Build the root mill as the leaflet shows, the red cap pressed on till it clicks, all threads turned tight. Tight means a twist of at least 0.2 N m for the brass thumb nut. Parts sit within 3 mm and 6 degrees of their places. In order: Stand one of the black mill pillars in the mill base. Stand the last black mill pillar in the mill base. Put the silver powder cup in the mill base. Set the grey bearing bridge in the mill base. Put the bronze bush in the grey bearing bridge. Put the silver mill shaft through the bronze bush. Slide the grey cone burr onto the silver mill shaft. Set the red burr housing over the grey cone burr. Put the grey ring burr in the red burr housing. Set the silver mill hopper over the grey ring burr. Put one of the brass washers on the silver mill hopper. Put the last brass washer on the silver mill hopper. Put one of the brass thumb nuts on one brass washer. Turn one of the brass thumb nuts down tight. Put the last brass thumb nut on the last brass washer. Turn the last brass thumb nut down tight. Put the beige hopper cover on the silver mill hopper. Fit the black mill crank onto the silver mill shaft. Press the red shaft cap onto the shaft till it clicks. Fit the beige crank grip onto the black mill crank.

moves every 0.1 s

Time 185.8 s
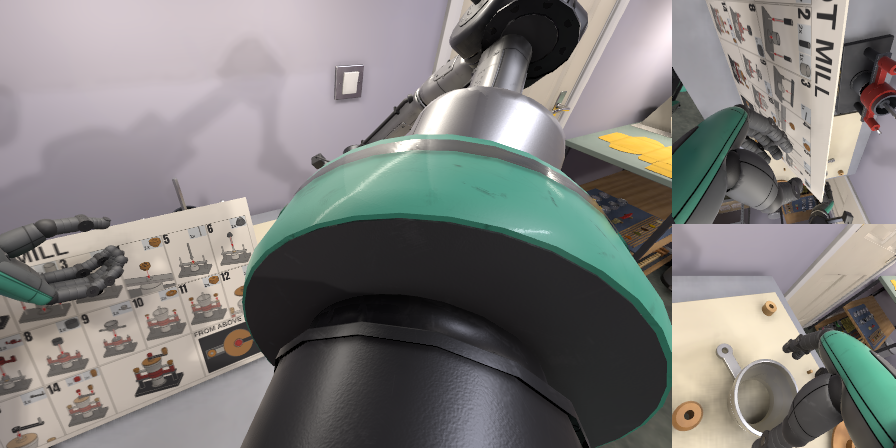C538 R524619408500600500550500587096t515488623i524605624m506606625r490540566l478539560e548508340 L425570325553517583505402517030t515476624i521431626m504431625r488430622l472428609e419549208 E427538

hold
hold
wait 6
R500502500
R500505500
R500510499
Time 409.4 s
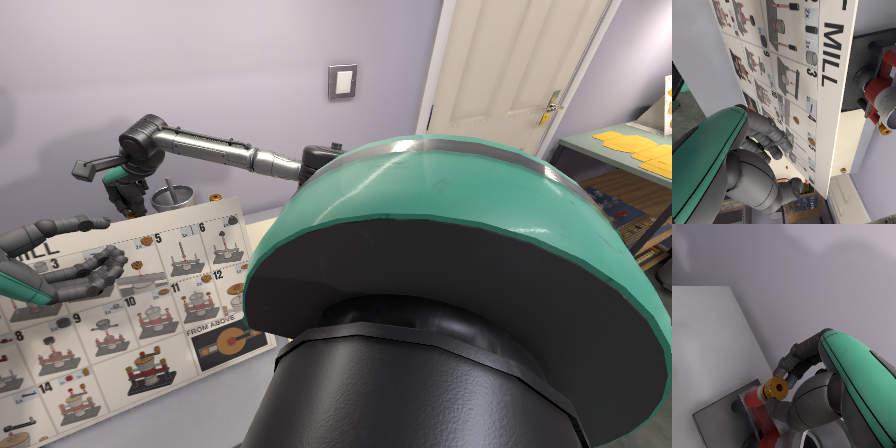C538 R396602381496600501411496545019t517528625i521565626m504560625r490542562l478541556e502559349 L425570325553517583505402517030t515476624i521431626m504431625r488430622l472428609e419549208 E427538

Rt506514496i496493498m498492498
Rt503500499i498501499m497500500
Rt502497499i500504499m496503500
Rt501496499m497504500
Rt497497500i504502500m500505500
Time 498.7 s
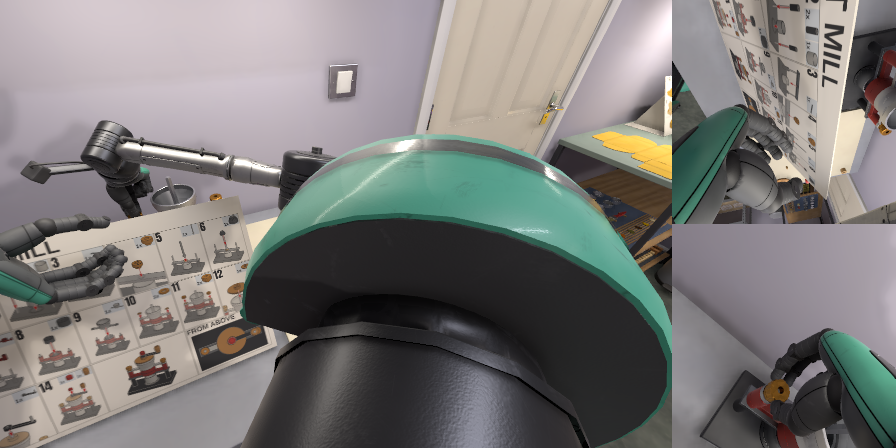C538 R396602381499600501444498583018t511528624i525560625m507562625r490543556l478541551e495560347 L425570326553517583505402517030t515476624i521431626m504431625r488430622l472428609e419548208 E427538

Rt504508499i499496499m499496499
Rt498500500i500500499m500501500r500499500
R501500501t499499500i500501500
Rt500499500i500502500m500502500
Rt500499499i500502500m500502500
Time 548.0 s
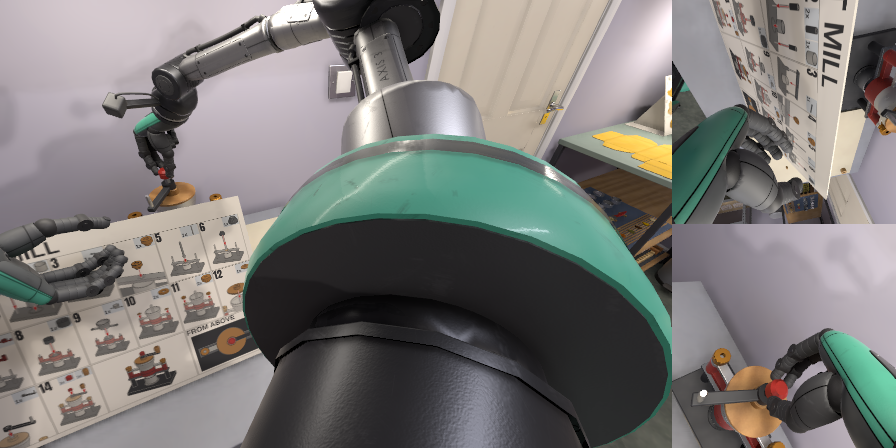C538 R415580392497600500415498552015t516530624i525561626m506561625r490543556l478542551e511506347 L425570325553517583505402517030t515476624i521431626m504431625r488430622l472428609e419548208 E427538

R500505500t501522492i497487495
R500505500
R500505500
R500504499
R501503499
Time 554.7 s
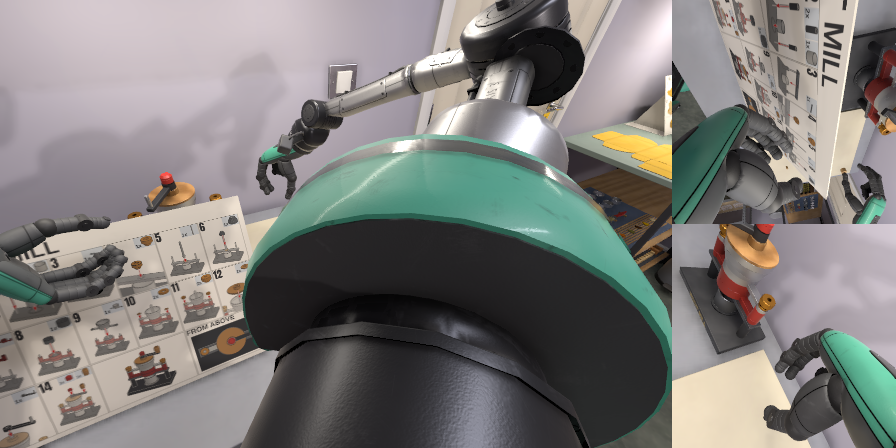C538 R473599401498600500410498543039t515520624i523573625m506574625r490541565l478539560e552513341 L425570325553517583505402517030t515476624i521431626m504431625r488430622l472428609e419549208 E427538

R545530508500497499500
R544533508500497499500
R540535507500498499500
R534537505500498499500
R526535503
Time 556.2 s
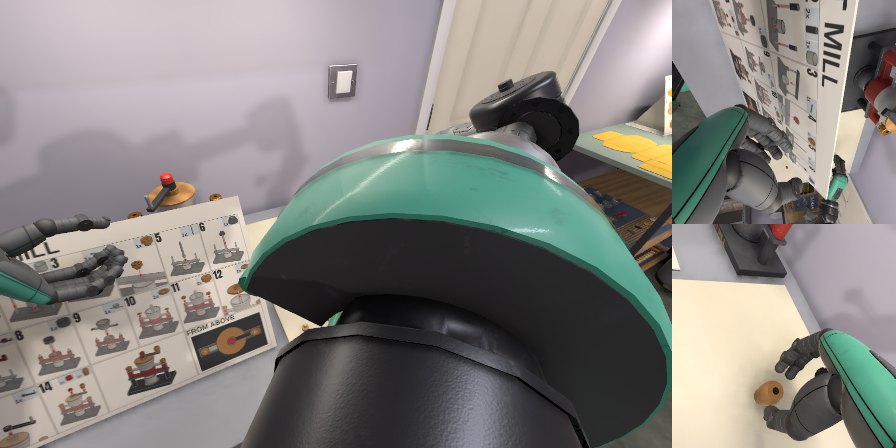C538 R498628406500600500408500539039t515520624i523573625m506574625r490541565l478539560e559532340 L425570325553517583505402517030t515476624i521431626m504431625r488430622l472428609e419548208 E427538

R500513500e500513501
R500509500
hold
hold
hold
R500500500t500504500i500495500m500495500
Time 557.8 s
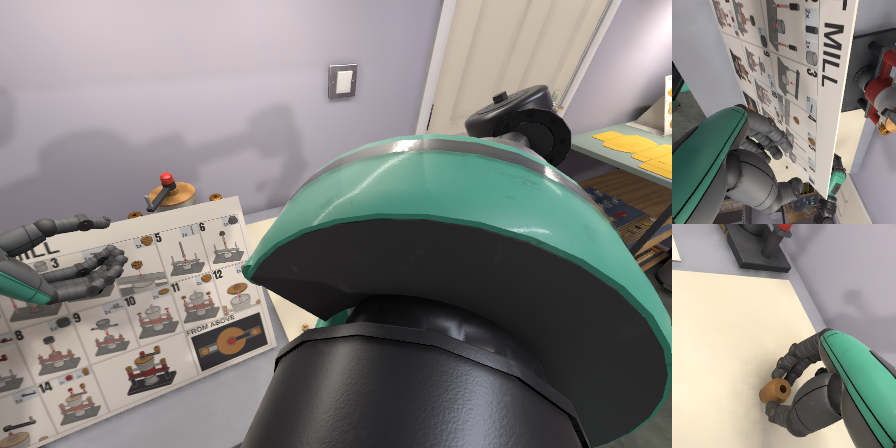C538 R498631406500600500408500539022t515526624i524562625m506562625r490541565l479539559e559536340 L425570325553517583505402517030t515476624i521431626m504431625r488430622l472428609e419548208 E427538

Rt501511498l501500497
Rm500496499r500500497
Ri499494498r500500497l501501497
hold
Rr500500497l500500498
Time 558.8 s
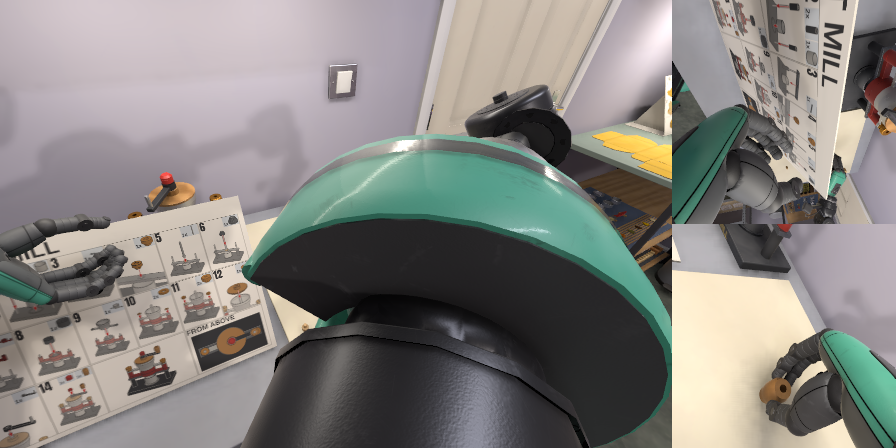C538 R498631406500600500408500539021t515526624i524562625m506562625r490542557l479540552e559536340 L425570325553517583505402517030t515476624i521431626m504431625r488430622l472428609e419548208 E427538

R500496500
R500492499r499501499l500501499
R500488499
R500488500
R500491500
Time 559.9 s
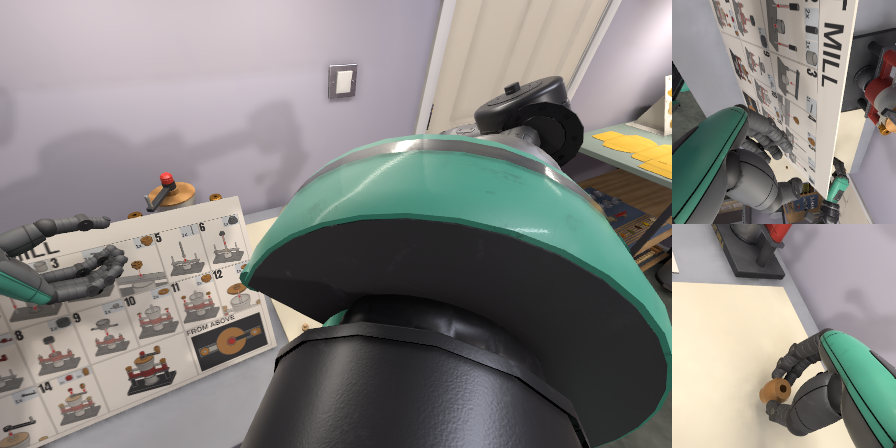C538 R498625406500600500408500539021t515526624i524562625m506562625r489542556l478542551e561532339 L425570325553517583505402517030t515476624i521431626m504431625r488430622l472428609e419549208 E427538

R489475495
R481467491
R472462488501500499500
R466461486
R461463484t502512497i499494498m500495498r500501500
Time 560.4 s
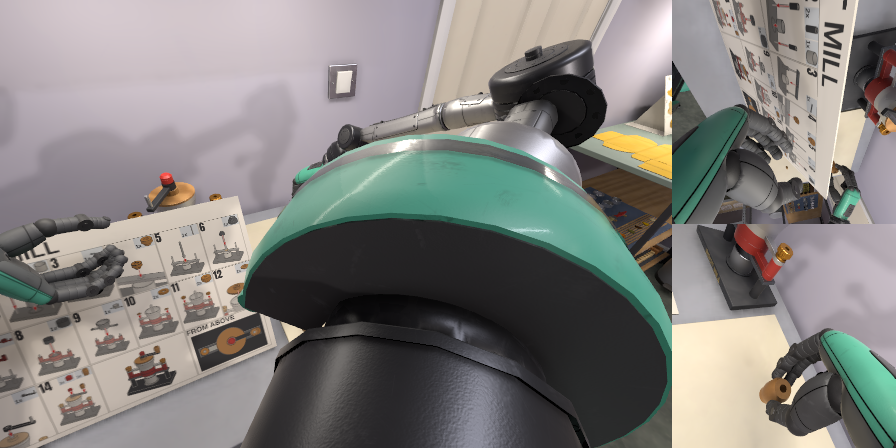C538 R487608401501600501408500539021t515526624i524562625m506562625r489542556l478542551e561522338 L425570326553517583505402517030t515476624i521431626m504431625r488430622l472428609e419549208 E427538

R459466484500499500500t502513497i499493498
R458468483501499500500
R457469482
R456470482m499494498
R456471482
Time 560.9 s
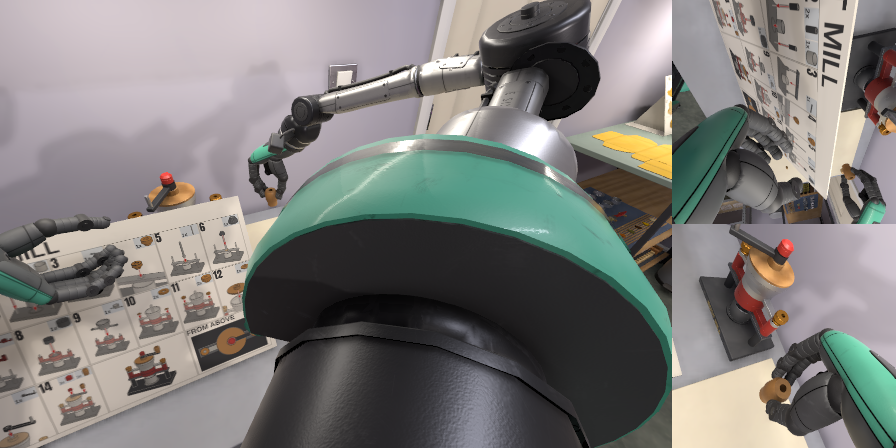C538 R466592393501600503408500538021t515527624i524562625m506562625r490543556l478542551e554515340 L425570326553517583505402517030t515476624i521431626m504431625r488430622l472428609e419548208 E427538

R456472482501500501500
R456471482
R456471482501499500500
R456471482e477511514
R455473482501500500500
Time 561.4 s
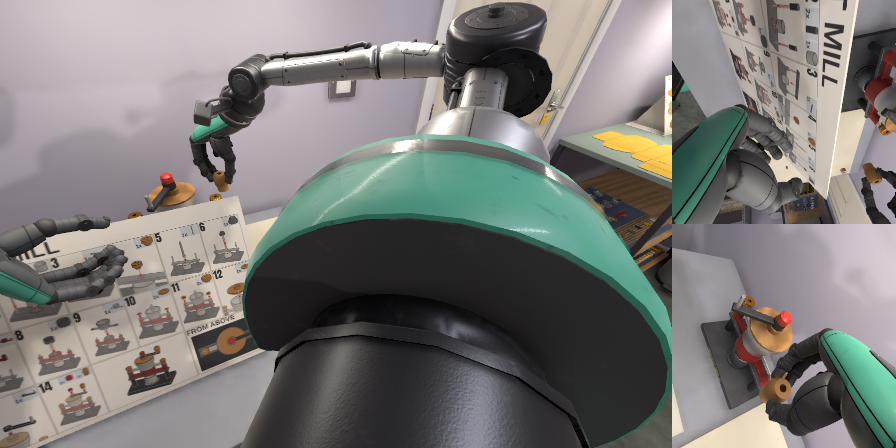C538 R443577384501600504407500538020t516527624i524562625m506561625r490543556l478542551e544517345 L425570326553517583505402517030t515476624i521431626m504431625r488430622l472428609e419548208 E427538

R454475481501500500500
R455478482501499501500
R458484484e453575516
R461494485501500501500t501515496i499492498e449573507
R462503485e450550500
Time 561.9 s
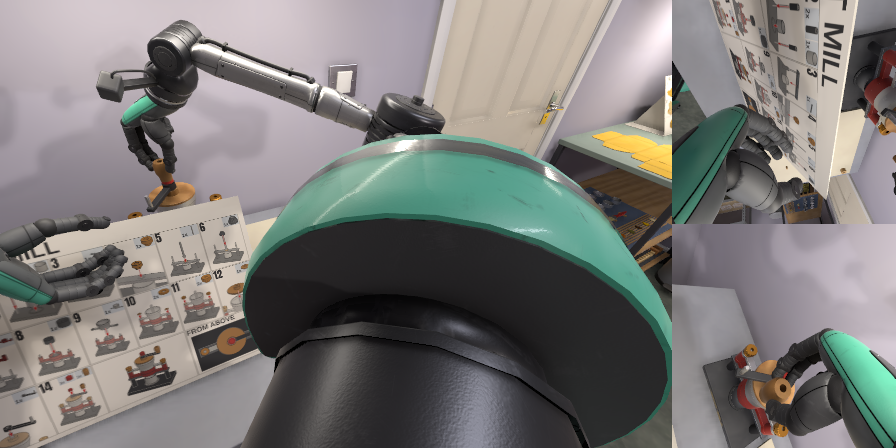C538 R421568375500600504407499538020t516527624i524562626m506561625r490543556l478542551e524545353 L425570325553517583505402517030t515476624i521431626m504431625r488430622l472428609e419548208 E427538

R471511488
R483512492m500494497
R494509496501500500500
Rt502513497m500495498
Rt501510498i499494499m500497499
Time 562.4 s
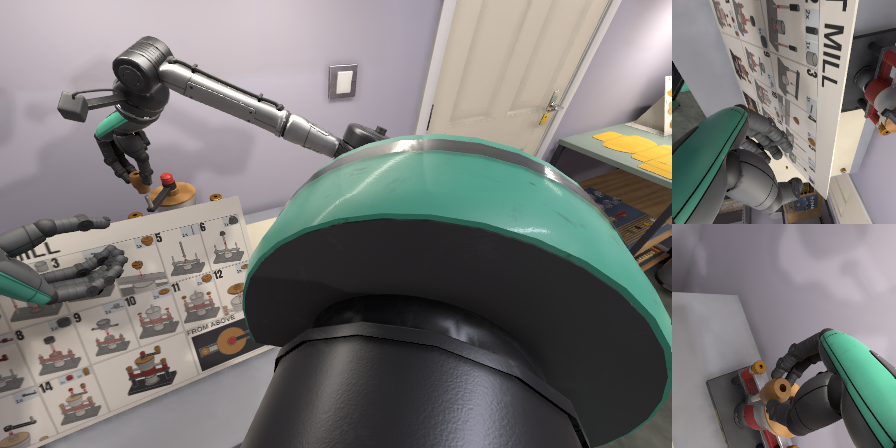C538 R413573372501600505408499538020t515527624i524562626m506561625r490543556l478542551e515553353 L425570326553517583505402517030t515476624i521431626m504431625r488430622l472428609e419549208 E427538

Ri498494498
hold
Rm500496498
R501500499
R501501499499500501500
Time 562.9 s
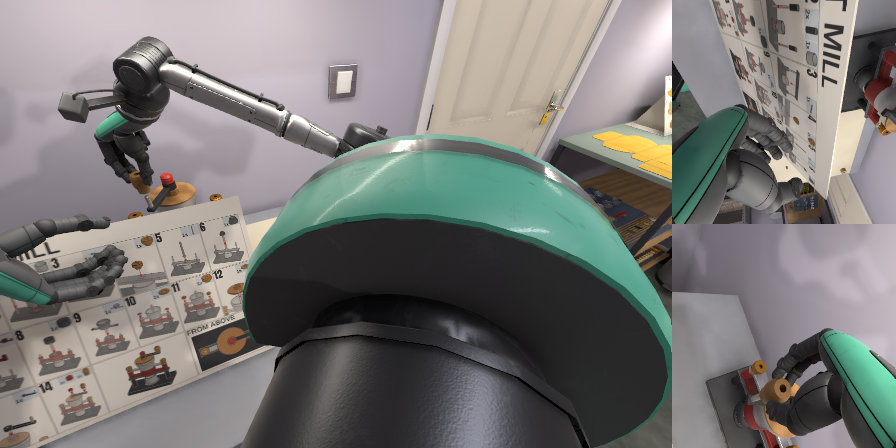C538 R413573372501600506407499538021t515526624i523563626m506562625r490543556l478542551e516553353 L425570325553517583505402517030t515476624i521431626m504431625r488430622l472428609e419549208 E427538

R501502499
R501503499499500502500
R501504499499500502500
R500504500
R500504500
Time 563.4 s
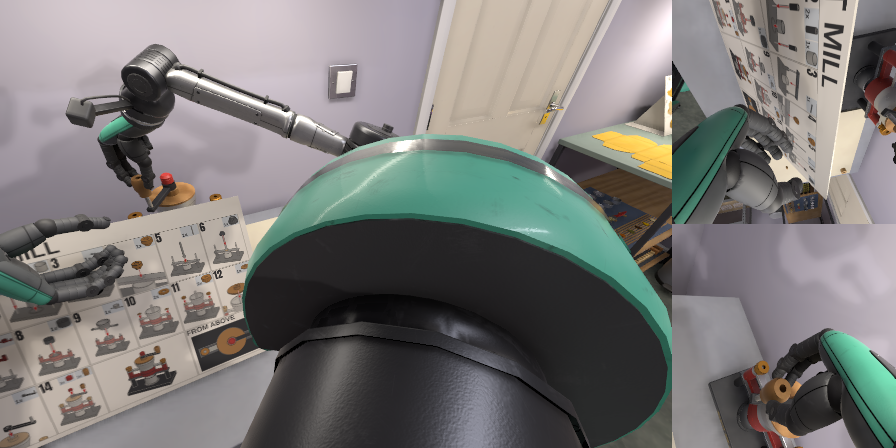C538 R413575371498600504408497538021t515526624i523562626m506562625r490543556l478542551e518552353 L425570325553517583505402517030t515476624i521431626m504431625r488430622l472428609e419549208 E427538

R500505500
R500505500
R500505500
R501505500
R501506500
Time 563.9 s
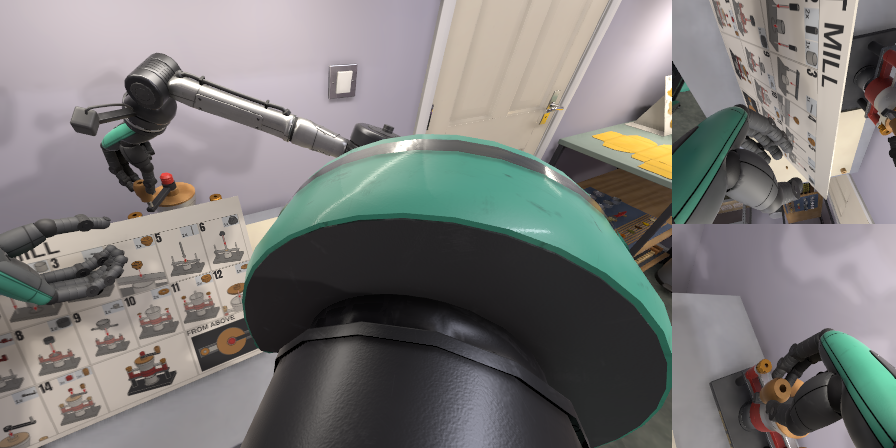C538 R413577371498600504408497538021t515526624i523562626m506562625r490543556l478542551e519552353 L425570325553517583505402517030t515476624i521431626m504431625r488430622l472428609e419549208 E427538

R500505500
R500505500
R500505500
R500505500
R500505500
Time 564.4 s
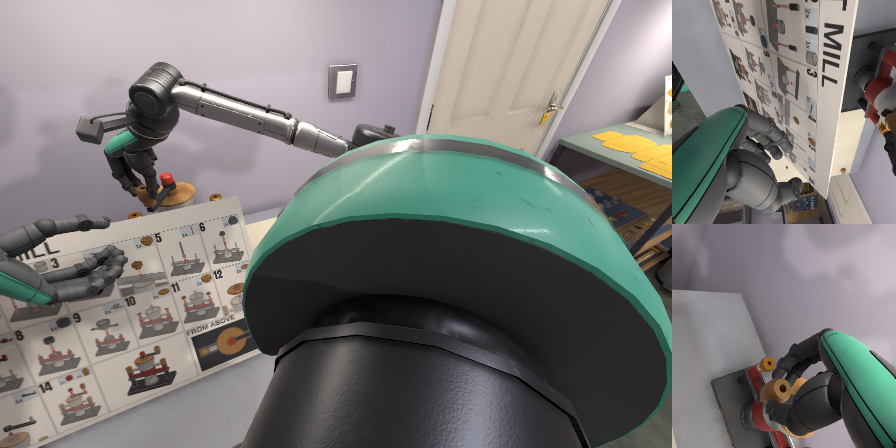C538 R413580372498600504408497538021t515526624i523562626m506562625r490543556l478542551e519552352 L425570325553517583505402517030t515476624i521431626m504431625r488430622l472428609e419549208 E427538

R500505500
R501504500
hold
hold
Rm500497499
hold
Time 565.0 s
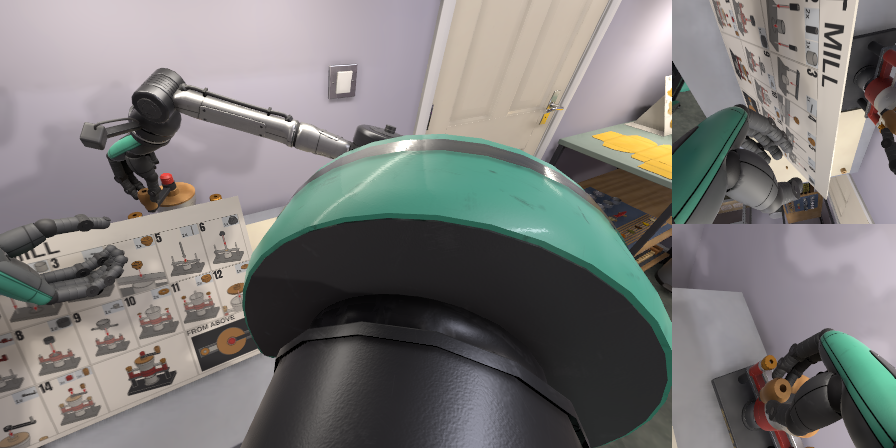C538 R414582372498600504408497538021t515527624i523563626m506562625r490543556l478542551e520552352 L425570326553517583505402517030t515476624i521431626m504431625r488430622l472428609e419549208 E427538

hold
R502500502
R505499504
R514500507
R522500508t501512497
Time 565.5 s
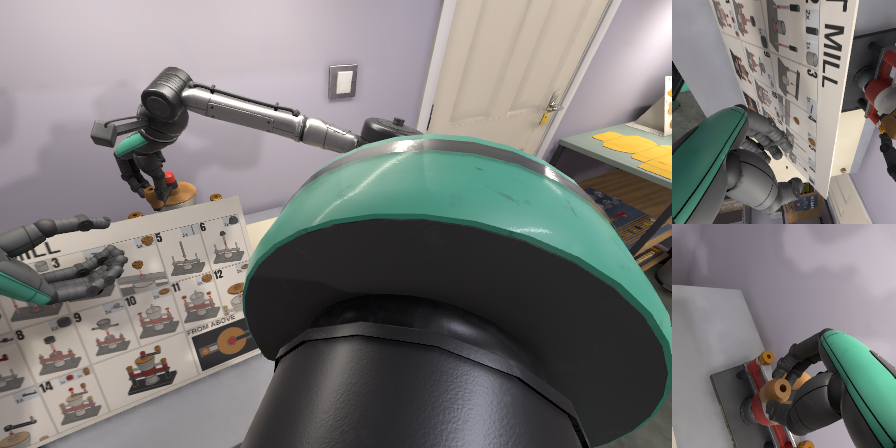C538 R417582373498600504408497538021t515527624i523563626m506561625r490543556l478542551e523550353 L425570326553517583505402517030t515476624i521431626m504431625r488430622l472428609e420549208 E427538

R528500511t501513496i499493498m500496498
R528500515t500515496i499492498
R526500521499500500500
R522500526m500496499
R517500530t502515496
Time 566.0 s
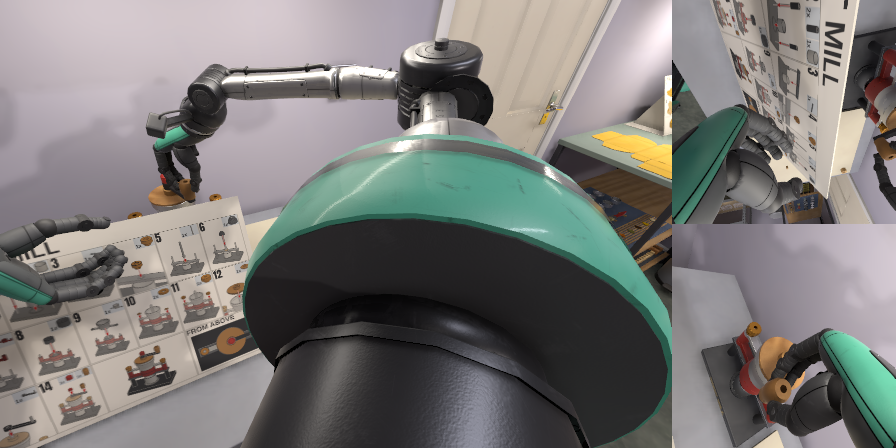C538 R430582382498600504407497538020t514526624i524562626m506561625r490543556l478542551e534525351 L425570326553517583505402517030t515476624i521431626m504431625r488430622l472428609e419549208 E427538

R512500532
R506500534
R500501534
R494500531
R490500528501500500500
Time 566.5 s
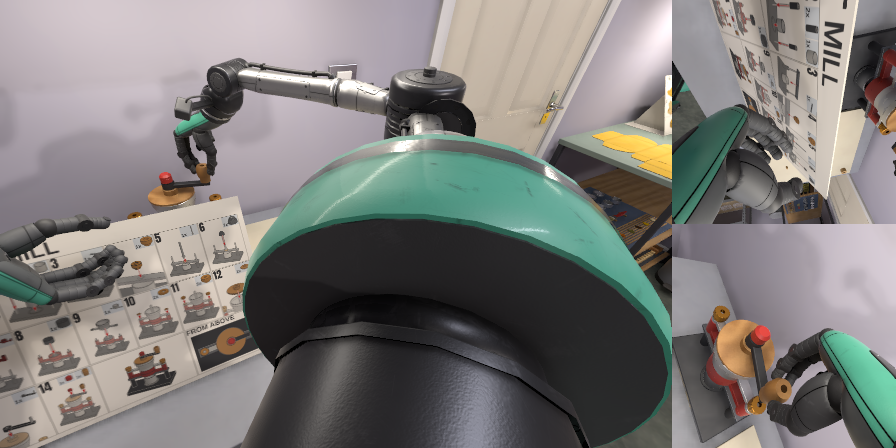C538 R431581399498600503407497538020t514527624i524562626m506562625r490543556l478542551e532533352 L425570325553517583505402517030t515476624i521431626m504431625r488430622l472428609e419549208 E427538

R490501522
R491501514
R494500507
hold
hold
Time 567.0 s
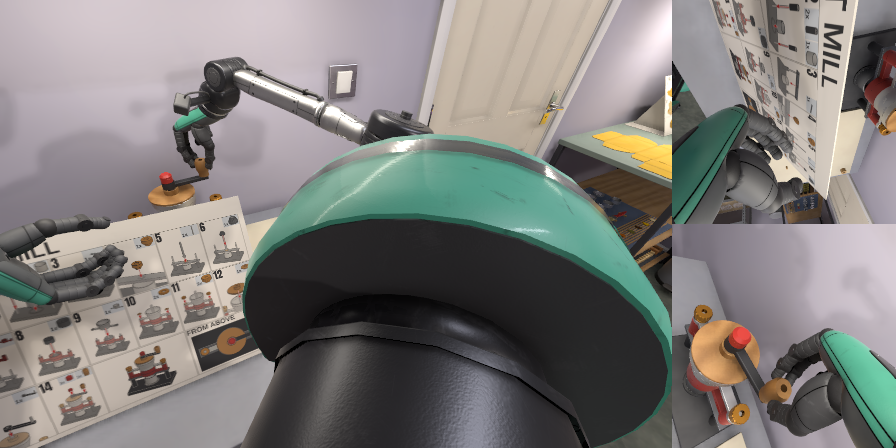C538 R429582404498600504407497538020t514527624i524562626m506562625r490543556l478542551e524547353 L425570325553517583505402517030t515476624i521431626m504431625r488430622l472428609e419549208 E427538

Rt504515496i498492497m500495498
hold
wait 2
R499500499
hold
hold
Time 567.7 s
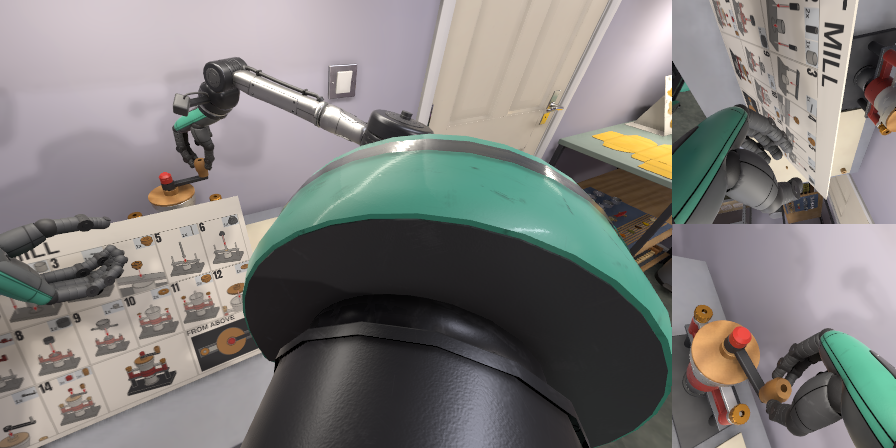C538 R429582404498600504407497538020t515527624i523562625m506562625r490543556l478542551e524547353 L425570326553517583505402517030t515476624i521431626m504431625r488430622l472428609e419549208 E427538

R501500498
R502500496
R503500494
R504500494
R503500493
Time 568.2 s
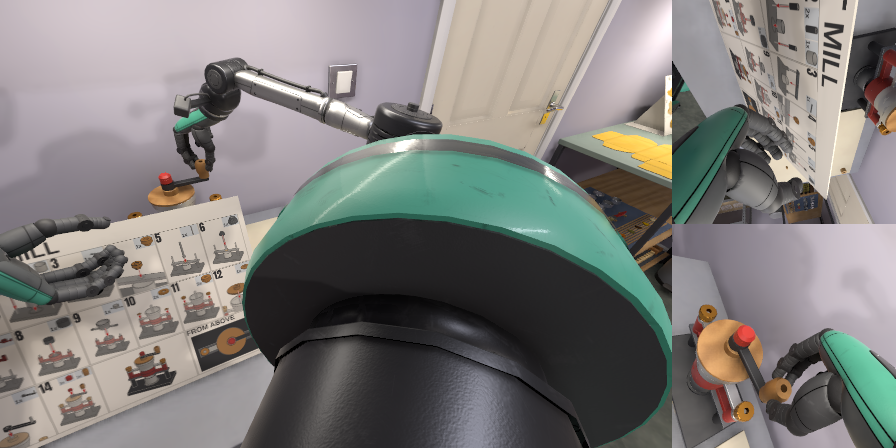C538 R430582402498600504407497538020t515527624i523563625m506562625r490543556l478542551e527544353 L425570325553517583505402517030t515476624i521431626m504431625r488430622l472428609e419549208 E427538

R502500494
R501500496
hold
hold
hold
Rt501508498i500496499m500498499
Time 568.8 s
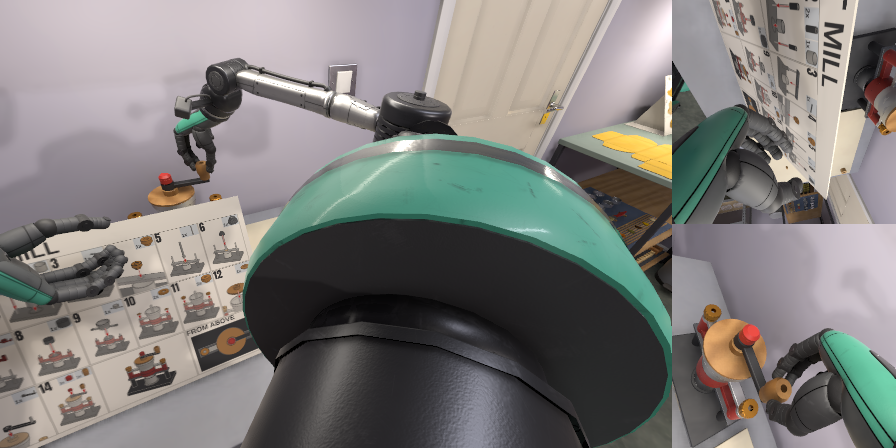C538 R431582401498600504407497538020t515527624i523562625m506561625r490543556l478542551e529541353 L425570325553517583505402517030t515476624i521431626m504431625r488430622l472428609e419549208 E427538

Rt499500500i500499500m500499500
Rt500499500i500501500m500501500
Rt501499500i499502500m500502500
R500500500t501499500i500503500m500503500
Rt501498500i500503500m500503500
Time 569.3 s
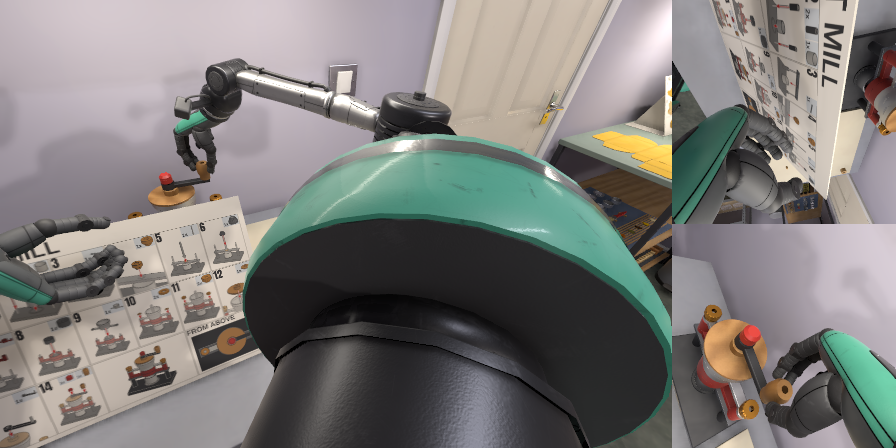C538 R430582400498600504407497538025t515524624i523565625m506564625r490543556l478542551e529541353 L425570325553517583505402517030t515476624i521431626m504431625r488430622l472428609e419549208 E427538

Rt500492500i500509500m500511500r500498503l500499503
Rt500488500i500514500m500515500r500499503
Rt500488500i500514500m500514500r500498507l501498506
Rt500494500
Rr500500503l500500503
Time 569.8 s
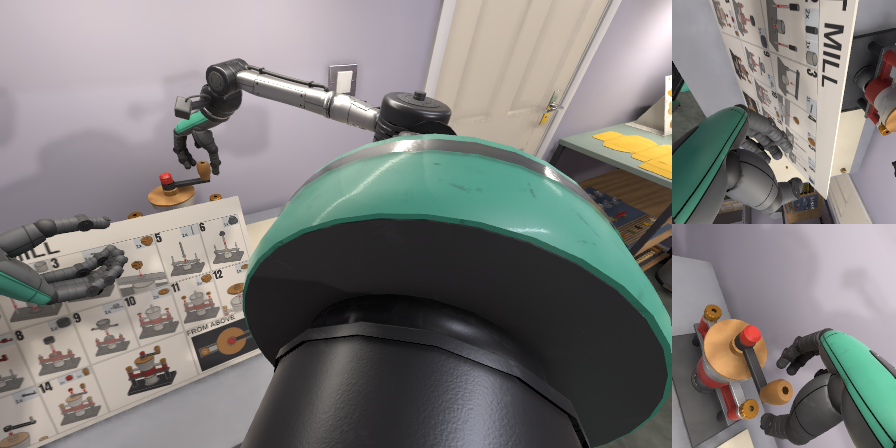C538 R431582401498600504407497538055t515511624i523581626m506581626r490541563l478539557e529541353 L425570325553517583505402517030t515476624i521431626m504431625r488430622l472428609e419549208 E427538

Rr500500502l500500502
Rm500501500r500500502
hold
Rl501500501
Rr500499501
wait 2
R500496500
R500491500
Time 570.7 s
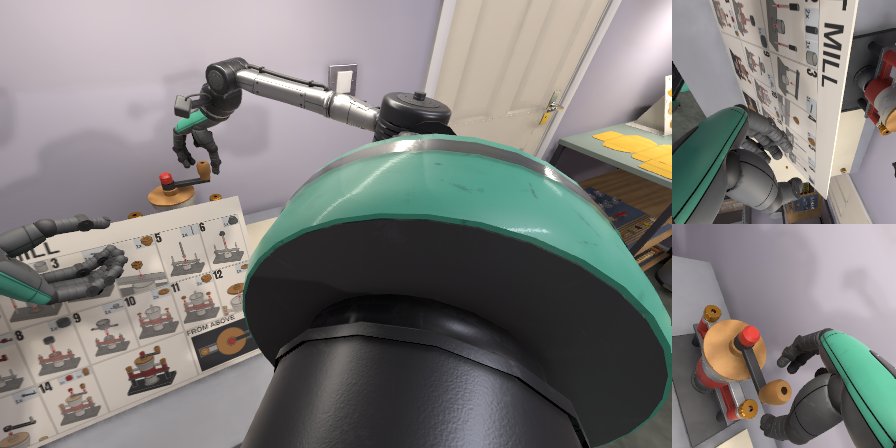C538 R430581401498600504407497538056t515511624i523582626m506582625r490540566l479539559e529541353 L425570325553517583505402517030t515476624i521431626m504431625r488430622l472428609e419549208 E427538

R501482499
R503472498
R509470495
R519478490e523449493
R527486487e530438486
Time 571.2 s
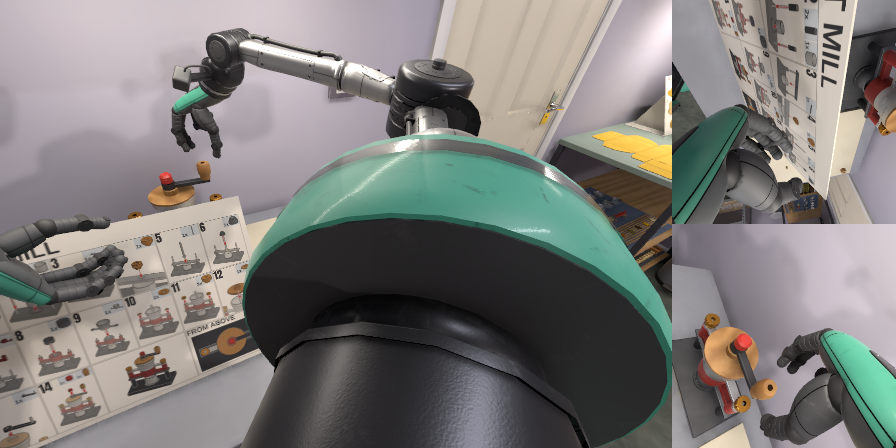C538 R436570398499600504407497537056t515511624i523582626m506582625r490540566l479539559e533531352 L425570325553517583505402517030t515476624i521431626m504431625r488430622l472428609e420549208 E427538

R533489486e531446481
R535494485e529460479
R531496487e525473481
R522499491498500500500e517485487
R511499495e509493493
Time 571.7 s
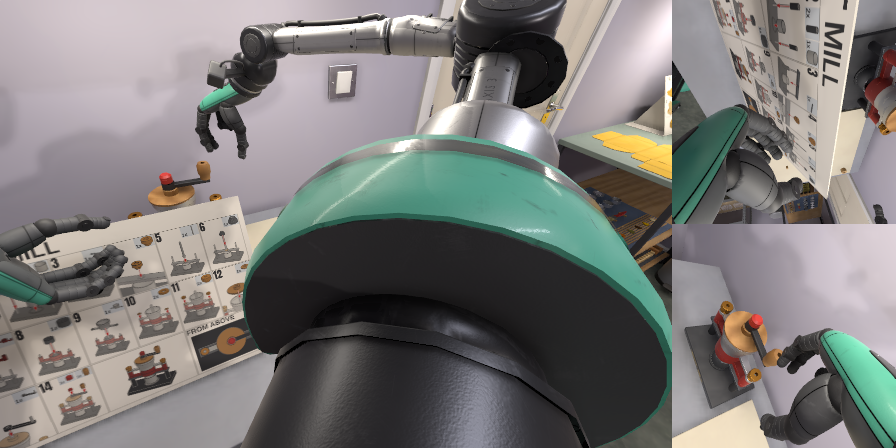C538 R449567392498600504407497538056t515511624i523582626m506582625r490540566l479539559e547512343 L425570326553517583505402517030t515476624i521431626m504431625r488430622l472428609e419549208 E427538

R504500498e503498498
R500500499500500500500e501501500
hold
hold
hold
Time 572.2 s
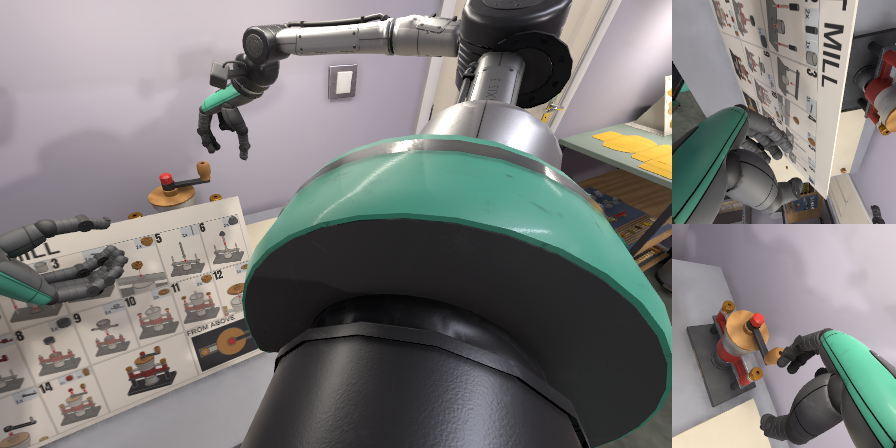C538 R450567391498600503407497538056t515511624i523582626m506582625r490540566l479539559e548511342 L425571326553517583505402517030t515476624i521431626m504431625r488430622l472428609e419549208 E427538

hold
hold
hold
hold
hold
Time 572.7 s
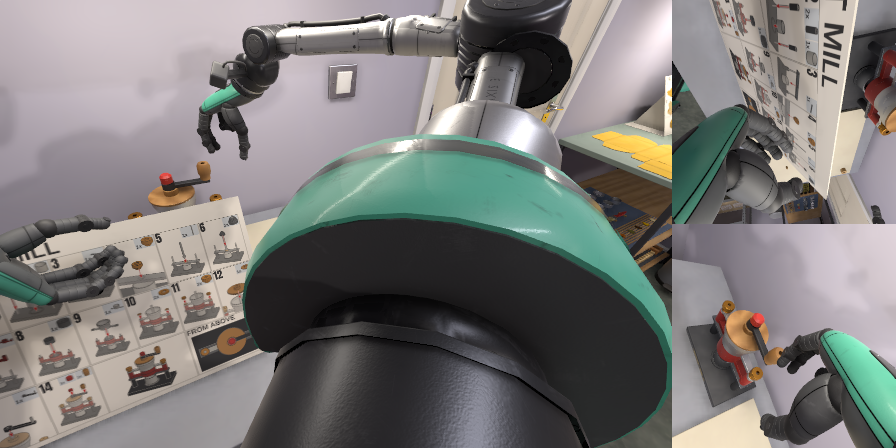C538 R450567391498600503407497538056t515511624i523582626m506582625r490540566l479539559e548511342 L425571326553517583505402517030t515476624i521431626m504431625r488430622l472428609e419549208 E427538

done
